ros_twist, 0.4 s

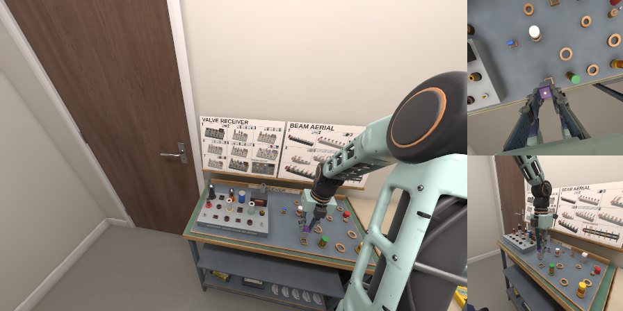R 431 -74 118, 0 0 -100, -1 -100 0, 25. Base. Camera 8 151 713, 82 15 -55, 18 -98 0

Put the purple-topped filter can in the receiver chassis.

twist: {linear: {x: 0.052, y: 0.191, z: 0.117}, angular: {x: 0.00, y: 0.00, z: 0.00}}
gripper: {position: 0.014}
cmd_vel: {linear: {x: 0.000, y: 0.000}, angular: {z: 0.000}}
